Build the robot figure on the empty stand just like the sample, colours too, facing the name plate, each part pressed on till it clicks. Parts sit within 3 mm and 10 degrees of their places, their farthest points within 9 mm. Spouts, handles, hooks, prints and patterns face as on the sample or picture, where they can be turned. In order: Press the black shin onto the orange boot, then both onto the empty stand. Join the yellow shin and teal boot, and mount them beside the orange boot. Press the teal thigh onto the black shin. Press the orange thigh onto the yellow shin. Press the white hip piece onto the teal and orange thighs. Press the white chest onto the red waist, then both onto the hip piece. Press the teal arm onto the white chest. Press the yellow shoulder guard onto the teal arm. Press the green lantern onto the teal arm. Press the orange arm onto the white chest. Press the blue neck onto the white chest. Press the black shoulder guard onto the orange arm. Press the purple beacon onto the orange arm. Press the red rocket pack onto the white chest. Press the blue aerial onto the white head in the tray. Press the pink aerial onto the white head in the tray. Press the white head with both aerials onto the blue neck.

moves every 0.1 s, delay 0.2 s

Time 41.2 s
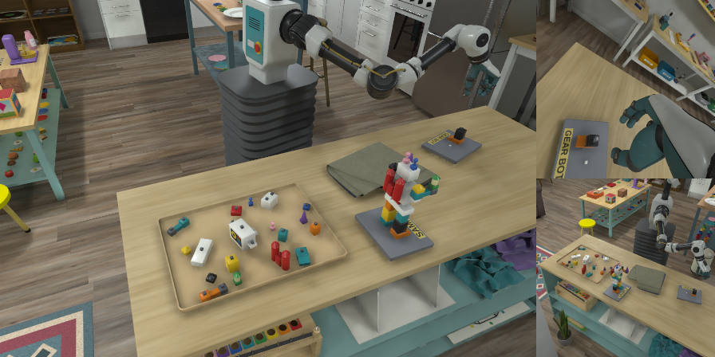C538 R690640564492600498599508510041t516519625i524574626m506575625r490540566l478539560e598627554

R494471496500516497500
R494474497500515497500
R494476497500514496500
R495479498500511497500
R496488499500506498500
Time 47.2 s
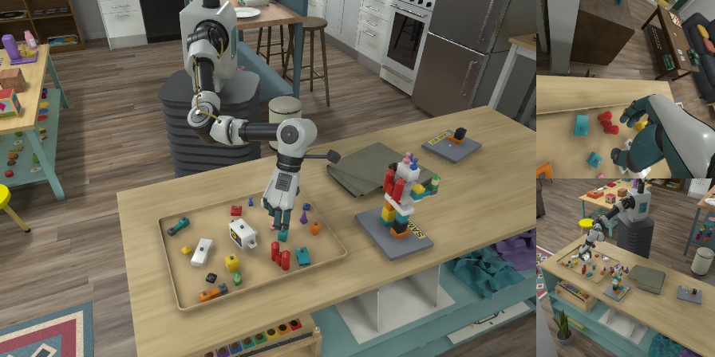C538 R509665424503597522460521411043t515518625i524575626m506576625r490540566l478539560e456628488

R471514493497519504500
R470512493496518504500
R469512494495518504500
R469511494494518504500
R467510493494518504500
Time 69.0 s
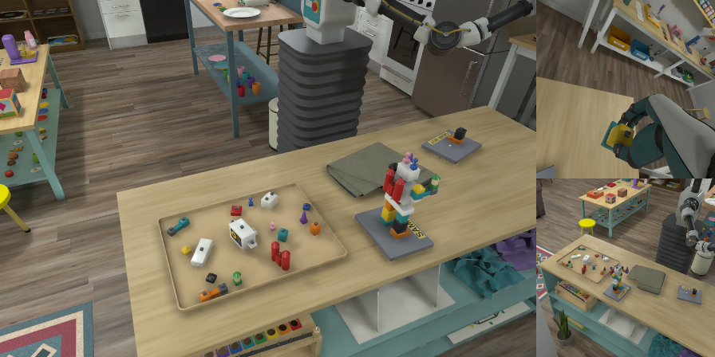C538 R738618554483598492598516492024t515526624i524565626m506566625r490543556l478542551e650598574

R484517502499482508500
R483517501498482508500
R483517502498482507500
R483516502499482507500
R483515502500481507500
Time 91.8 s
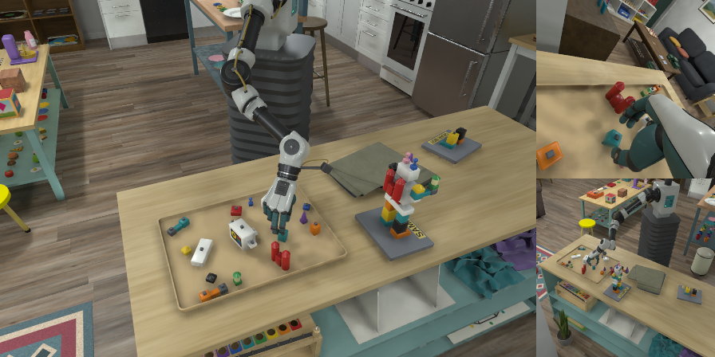C538 R511687441500600500459500409040t515519625i524574626m507574625r490540566l478539560e478614529

R501515501500501500500
R501511502
R500505502499501500500
hold
hold
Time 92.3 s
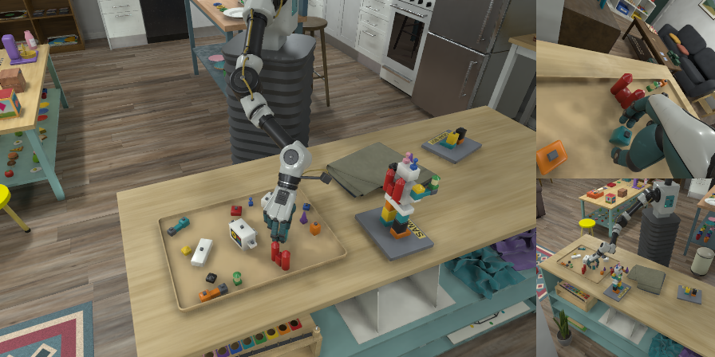C538 R511695441500600500457500410040t515519625i524574626m507574625r490540566l478539560e485620532

hold
Rt500505500i500494500m500495500
hold
Rt500505500i500494500m500495500
Rt500505500i500494500m500495500
Rt500504500i500494500m500495500
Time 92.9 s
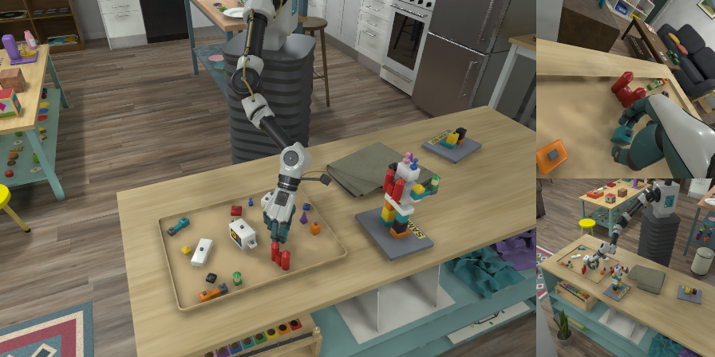C538 R511695441500600500456500410031t515523625i524569626m507570625r490540566l478539560e485620532

Rt500505500i500494500m500495500
Rt500505500i500494500m500495500
Rt500500499i499499500m500495500
Rt500509497i499495498m500497498r500500499l500500499
Rt501518495i498491497m499494497r500500497l501500497
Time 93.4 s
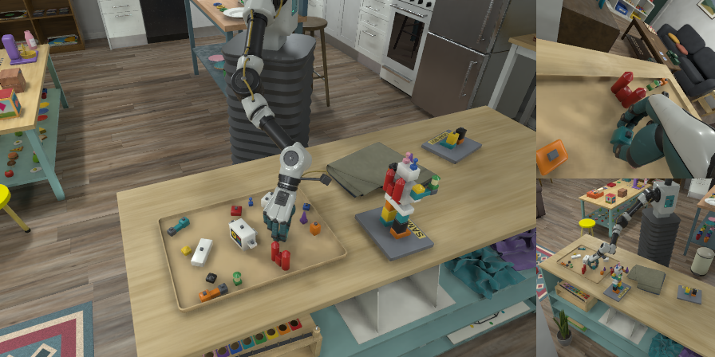C538 R511695441500600500456500410022t515526625i524563626m507564626r490540566l478539560e485620532

Rt502526492i498488496m499492496
Rm499491496r500500497
Ri498487496m500490496r500500497l501500498
Rl501500498
Rr500500497l500500498
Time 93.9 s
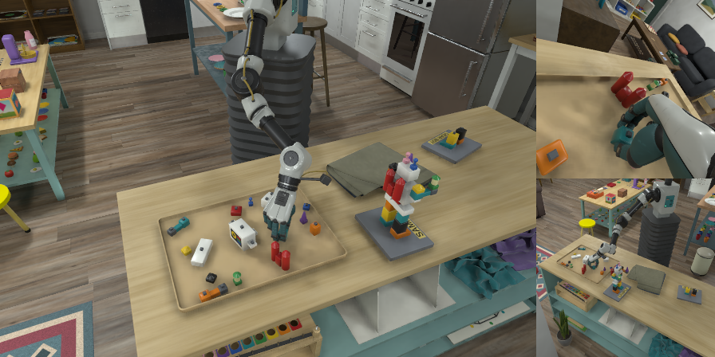C538 R511695441500600500456500410020t515528624i524562626m506564625r490540562l479539556e485620532

Rr500500497l500500498
hold
Rr500501497l500501498
hold
hold
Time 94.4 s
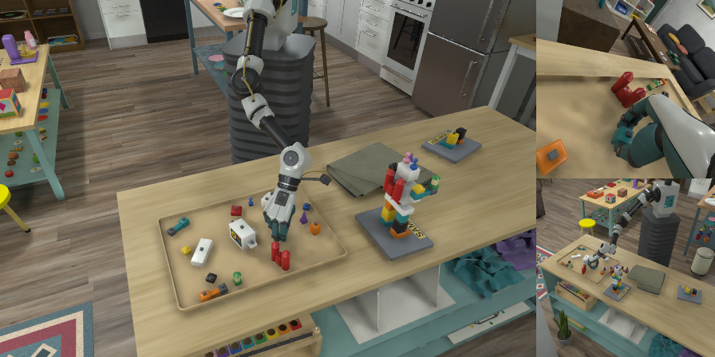C538 R511695441500600500456500410020t515528624i524562626m507564625r490541558l479540553e485620532

R499488499r499501499l500501499
R498477497499501500500
R499463497499502501500
R501455500500502503500t503523493r500502499l500501499
R504445502501503507500
R507442504502504511500
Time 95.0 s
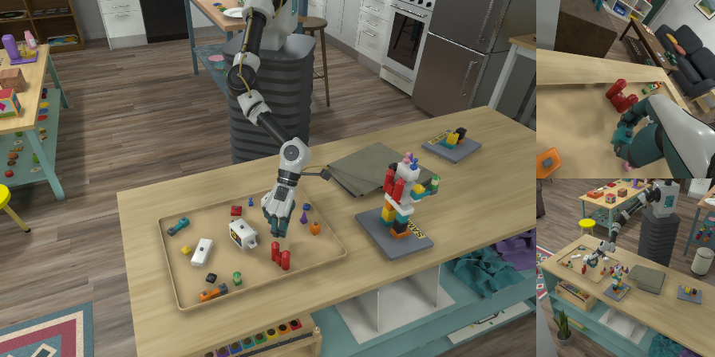C538 R510686439499600499455498411020t515528624i524562626m507564625r490542557l478541552e478612528

R513444508503504513500
R519453513503503512500
R528477524503498507500
R536501533503493502500
R539517539503489498500
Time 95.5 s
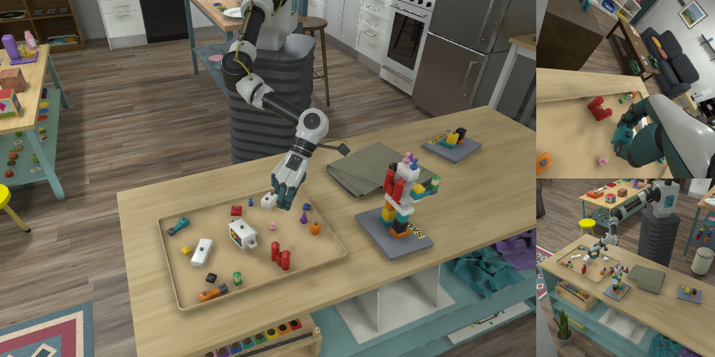C538 R516661443482598502451493413019t515528624i524562626m507564625r490543556l478542551e481605523

R539521540502488495500
R537522541502488493500
R536521542502489492500
R533518541502490492500
R528514539501491492500
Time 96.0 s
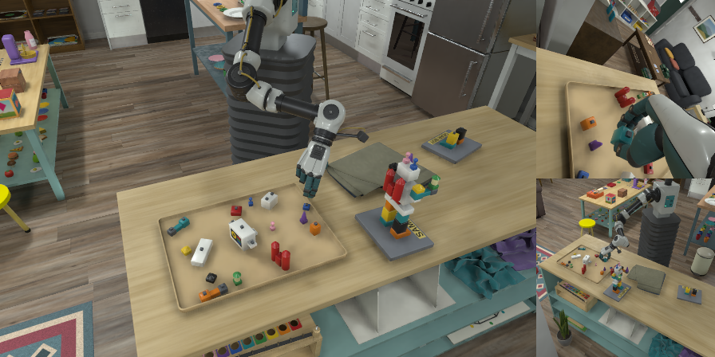C538 R535670462487599503468499405019t515528624i524562626m507564625r490543556l478542551e482618532

R523510534501493493500
R519508528501494494500
R511504517501496496500t504523492i498487495m499490496
R504501507
hold
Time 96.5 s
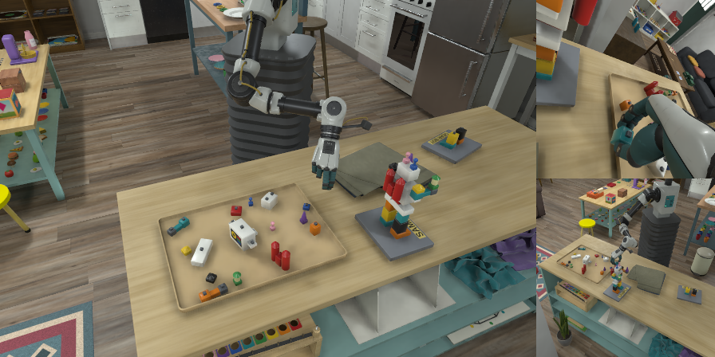C538 R548676478498600504481503402019t515528624i524562626m507564625r490543556l478542551e481626539

hold
hold
hold
R501499501
hold
hold
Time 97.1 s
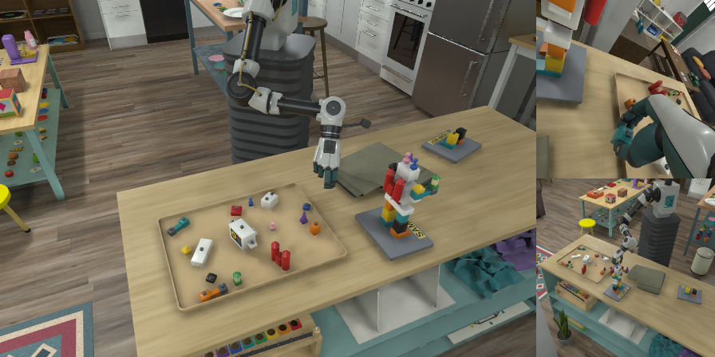C538 R548677479499600504482504402019t516528624i524562626m507564625r490543556l478542551e480626539

hold
B501501503
B504504513
B508508528
B512512542
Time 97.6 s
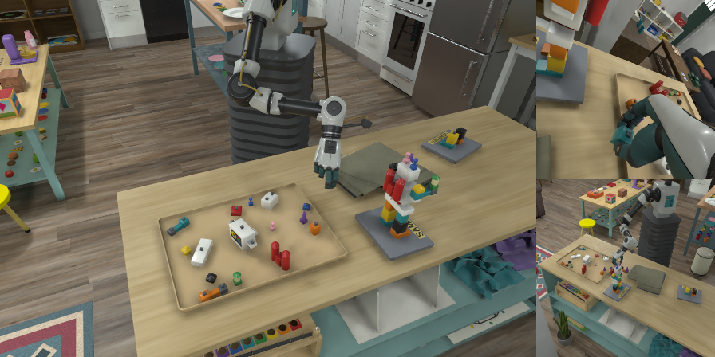C538 R551677480499600504483504401019t516528624i524562626m507564625r490543556l478542551e483626539

B516515554
B518518563
B520520569
B521522573
B520521572
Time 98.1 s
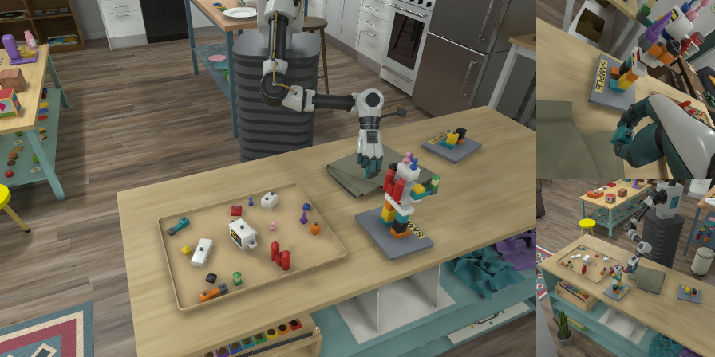C538 R594677497498600504504504400019t516528624i524562626m507564625r490543556l478542551e515626542

B519520570
B518518563
B516516554
B512513542
B508509530
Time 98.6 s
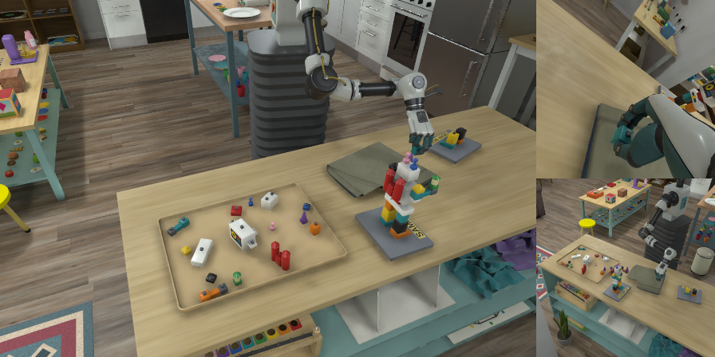C538 R639677530497600503528504404019t516528624i524562626m507564625r490543556l478542551e551626553

Rt502523493 B504504515
hold
hold
hold
hold
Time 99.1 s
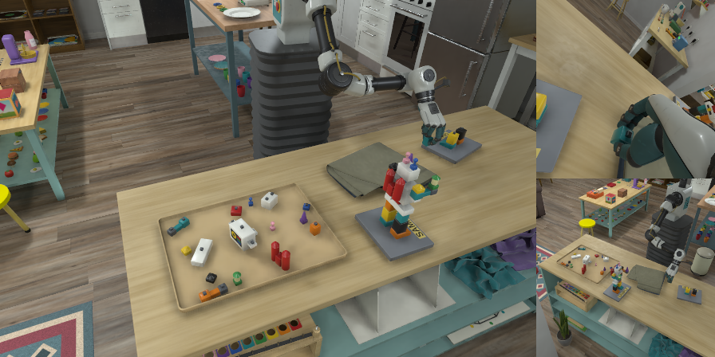C538 R647677538497600503534504406019t515528624i524562626m507563625r490543556l478542551e558626556

hold
R500490502
R501482501
R506473499500500499500
R514471499500500498500
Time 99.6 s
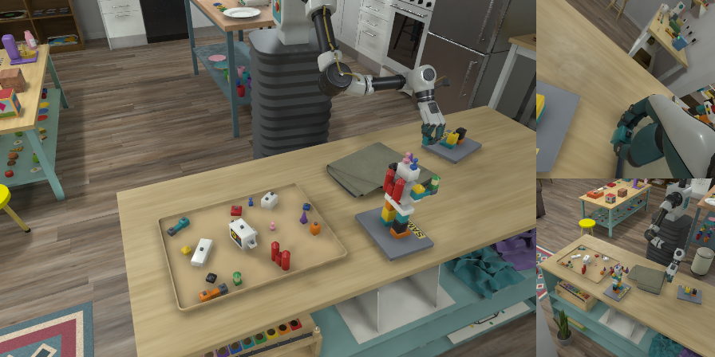C538 R647674539497600503534504406019t515528625i524562626m507563625r490543556l478542551e558624555

R530478502499499496500
R543491508499498495500
R549499517499497496500
R549501525499495497500
R546500532499493498500
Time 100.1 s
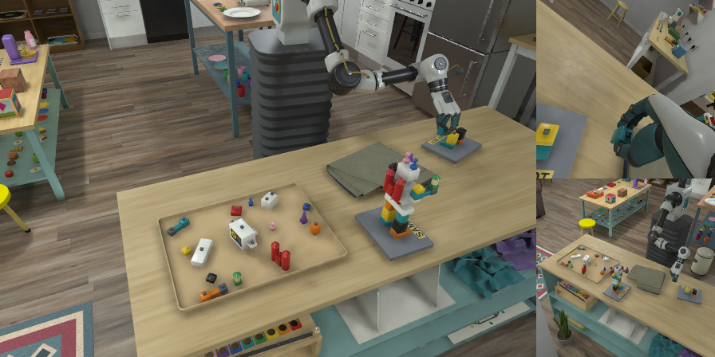C538 R663666540503600503536501407019t515528625i524562626m507564625r490543556l478542551e571628564

R543499536498492500500
R539497539498491501500
R536496540498491501500
R529499535498492500500
R523503529498493500500
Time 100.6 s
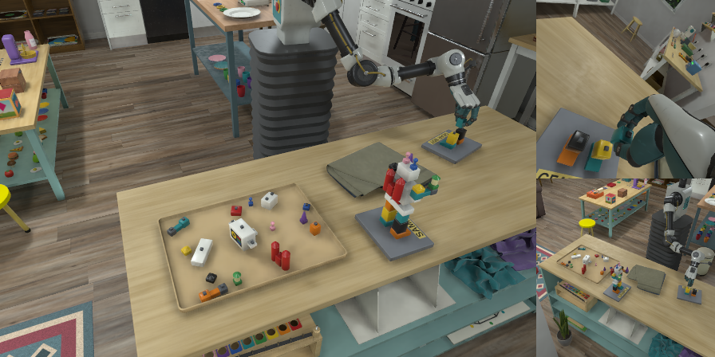C538 R685666558502600501549499413019t515528625i524562626m507564625r490543556l478542551e592631588

R512509517
R503511507
R498509501
hold
hold
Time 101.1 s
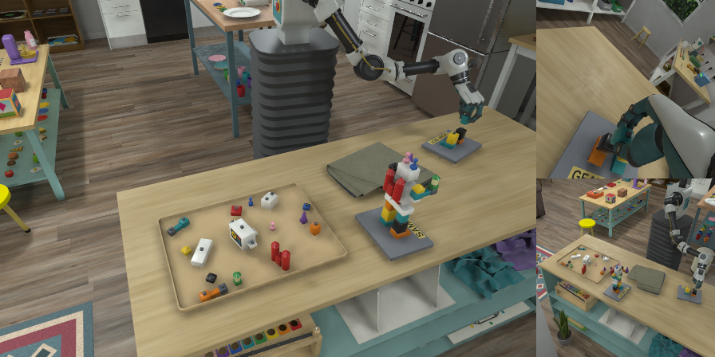C538 R691671565502600499554498416019t515528625i524562626m507563625r490543556l478542551e596630596

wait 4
R498497500
hold
hold
hold
R498501500501499501500t503530488i497484494m499487494
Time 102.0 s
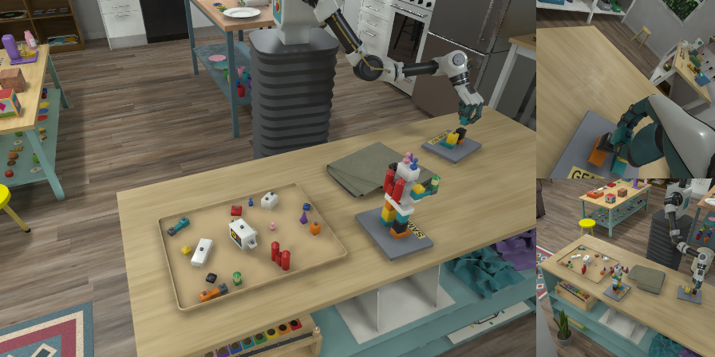C538 R691671565502600499554498416019t515528625i524562626m507563625r490543556l478542551e596631596

R497504499501498501500t503531488i497483494m499486494
R497503499501498501500t504531487
R498501500i498482493
R499501500
R499503501
R499504501
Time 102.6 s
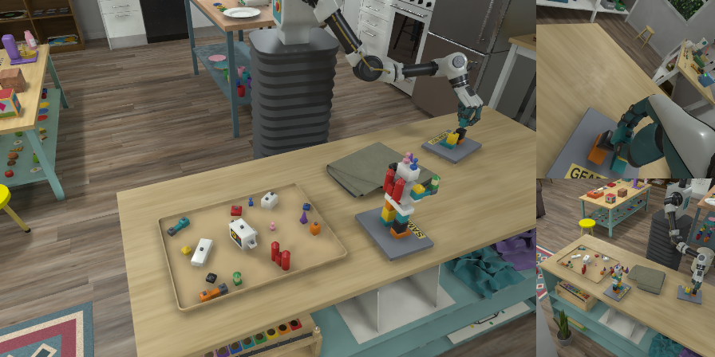C538 R690672565501600501556500417019t515529624i524562626m506564625r490543556l478542551e596631595

R499504501
R499504501
R498504501
hold
hold
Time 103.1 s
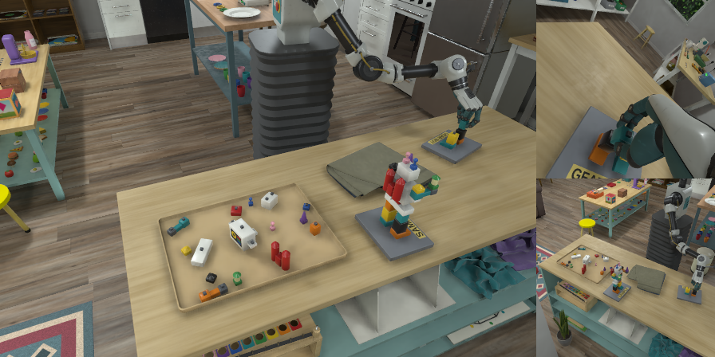C538 R691675565501600501556500417019t515529624i525562626m507564625r490543556l478542551e596631596

hold
R498502501
R497506501
R497509501
R496511501
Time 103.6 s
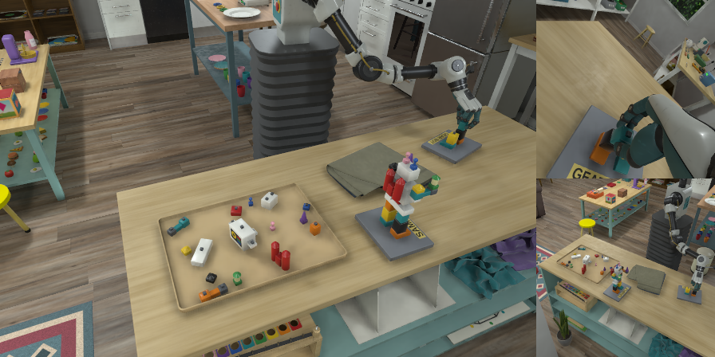C538 R691676565501600500556500417019t515529624i525562625m507563625r490543556l478542551e595631596

R496513501
R496513501
hold
hold
R497508501t503529489i496485495m499487495
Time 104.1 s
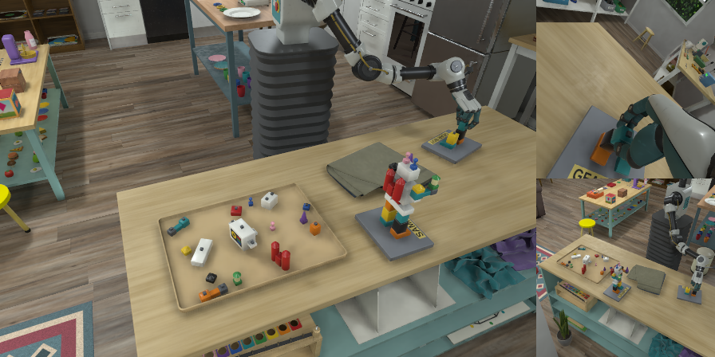C538 R691677565503600500556499417019t515528624i525561625m507563624r490543556l478542551e595631596

R497504501t503528490i496486495m499488495
R498501501t502526491m499489496
R498499500t502525491i498486495
R498498500t503525492
Ri498487496m499490496
R498498500
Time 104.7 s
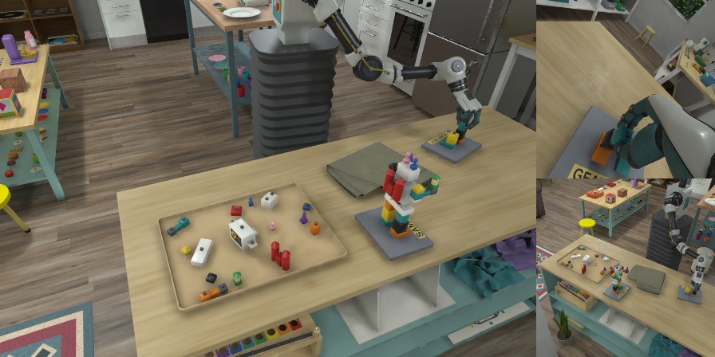C538 R691676565501600501556500417019t515528624i525562625m506563625r490543556l478542551e596631596

Rt502524492
hold
hold
R498497500i498488496
R498496500
hold
R498496500
hold
hold
R498498501
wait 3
Rt501514496i499492498m500494498
Rt500502500i500499500m500499500
Rt500498500i500502500m500502500
Rt500496500i500504500m500504500
Rt500493499i500510499m500508499r500499501l500499501
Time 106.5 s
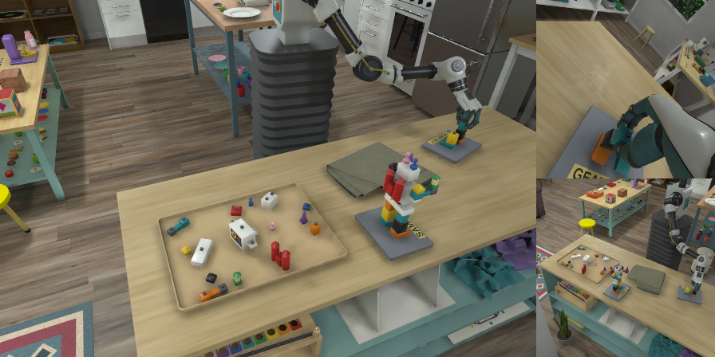C538 R691676565501600500556500417022t515527625i524563626m506564625r490543556l478542551e596631596

Rt500493500i499511499m500509500r500500503l500500503
Rt500496500i499507499m500505500r500499505l500499504
Ri500502500r500497505l501498506
Rt500501500i500499500r500498506
Rr500500503l501499502
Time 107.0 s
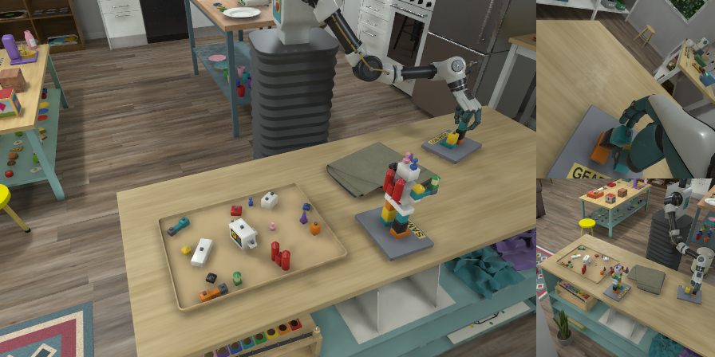C538 R690676565501600501556500417039t515520624i523574625m506574625r490542560l478541554e596631596

R499494501r500501503l500500502
R499487500r500500502
R498478499
R496470498
R491472493l501499501
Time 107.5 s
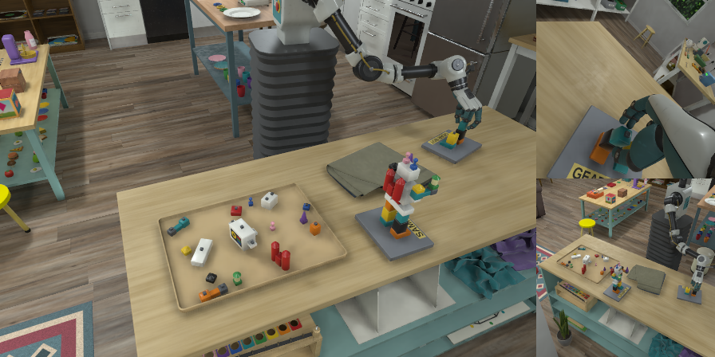C538 R691672565501600501556500417037t515521624i524573625m506573625r490541565l478540559e596631595

R480487480499499499500r500500501
R469504470499498498500
R461513467499496498500
R458514470499494499500
R456513476499492500500
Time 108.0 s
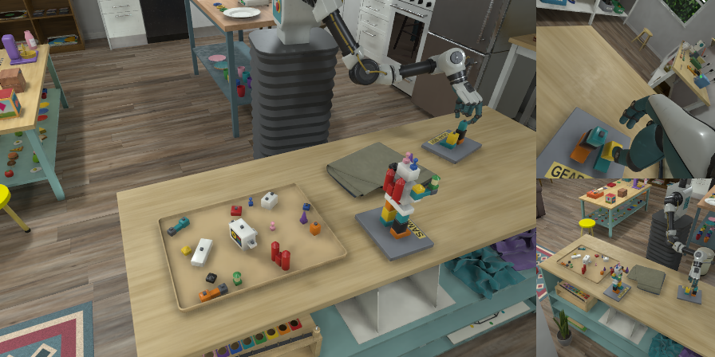C538 R682668556503600500557498418037t515521624i524573625m506573625r490540566l479539560e583633581

R456512483500491501500
R458510492501490502500
R463508499502490503500
R469507504502491503500
R478505505502493502500
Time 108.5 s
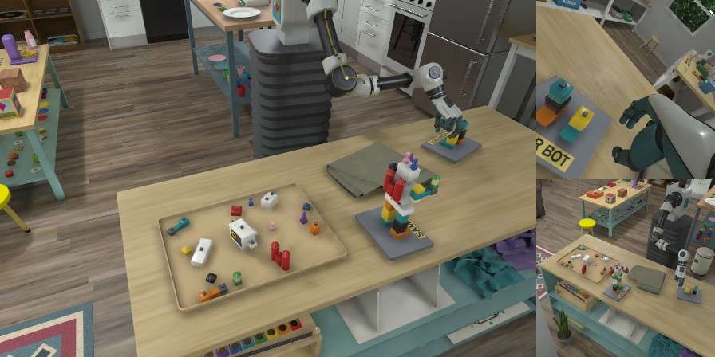C538 R660675547502600500569498428037t515521624i524573625m506573625r490540566l479539560e559627559

R489502504
hold
R501498501500500501500
hold
hold
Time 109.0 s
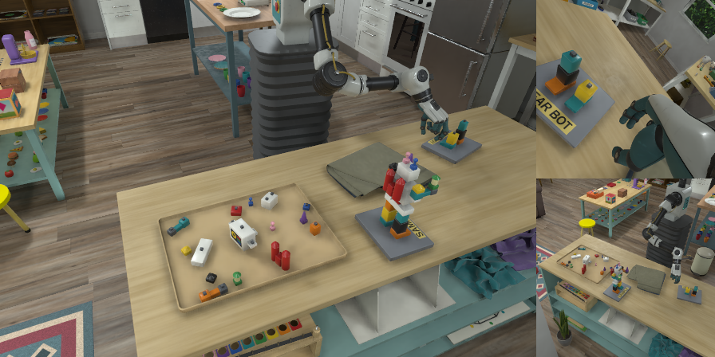C538 R653677548499600502574502433037t515521624i524573625m506573625r490540566l479539560e554623553

R500499501
hold
B499499498
B496496490
B490492478
B483488466
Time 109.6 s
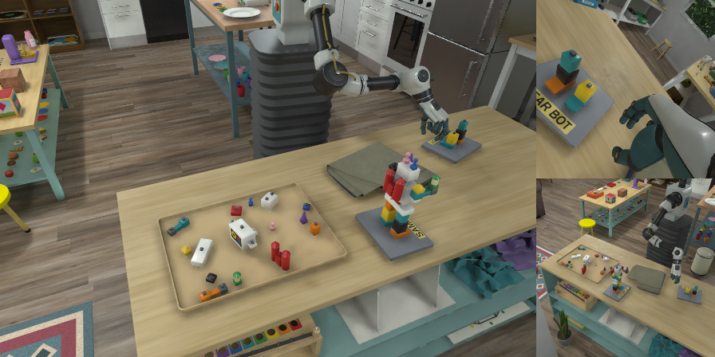C538 R652677547499600502574502433037t515521624i524573625m506573625r490540566l479539560e552623553

B477484455
B473481445
B470479438
B468477433
B466476431
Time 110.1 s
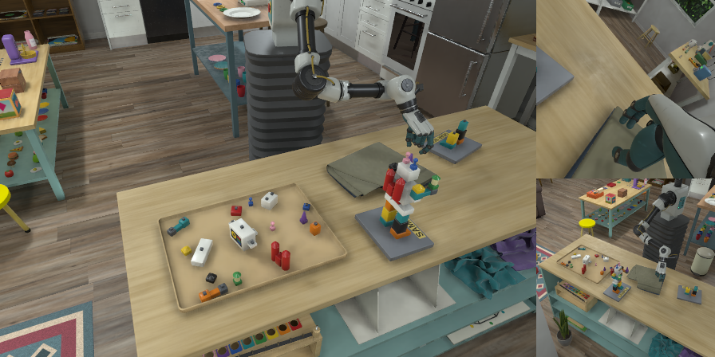C538 R623677519499600502562502422037t515521624i524573625m506573625r490540566l479539560e522623540

B466477432
B468478435
B471479439
B475482448
B480486458
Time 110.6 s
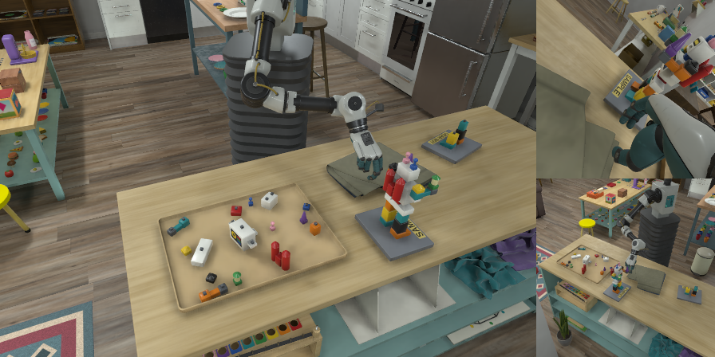C538 R570677487500600502541502409037t515521624i524573625m506573625r490540566l479539560e478623532

B486490470
B492494483
hold
hold
hold
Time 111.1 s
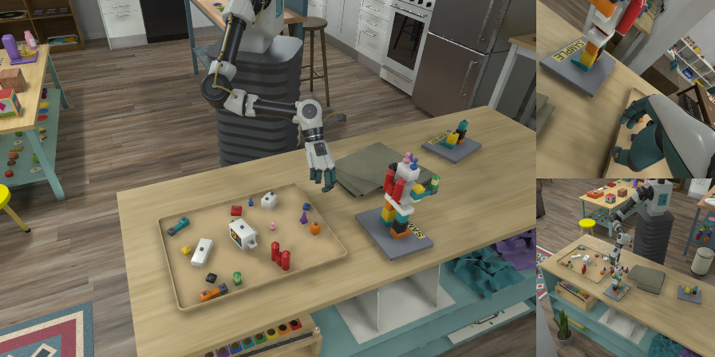C538 R542677477500600502529502404037t515521624i524573625m506573625r490540566l479539560e461624533

hold
hold
hold
hold
hold
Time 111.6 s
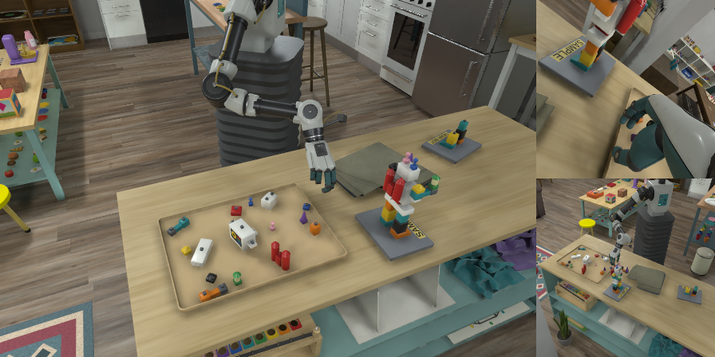C538 R543677476500600502529502404037t515521624i524573625m506573625r490540566l479539560e461623532

hold
R500502494501497501500t500499500i500501500m500501500
R498505485501493501500
R496507472502489502500
R493506463501487501500
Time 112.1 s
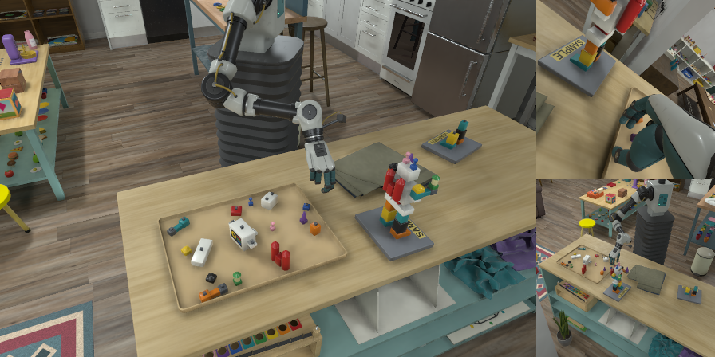C538 R542678475499600503532503405038t515521624i524573625m506574625r490540566l479539560e461622531

R490503455500486500500
R488500452498487498500
R488500457497490497500
R489504467496493498500
R494509482
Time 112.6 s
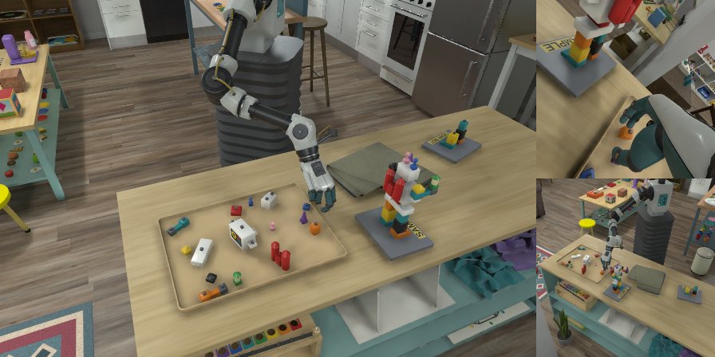C538 R537681452499600502553503415039t515520624i524574625m506574625r490540566l479539560e463614523

R498513495498499499500
R500509502
R500503502
hold
hold
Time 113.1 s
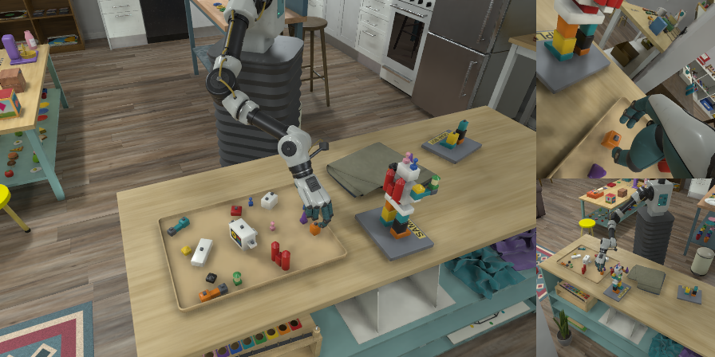C538 R535685447500600500556500417039t515520624i524574625m506574625r490540566l479539560e466617524

hold
hold
R501499501
hold
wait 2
R500503501
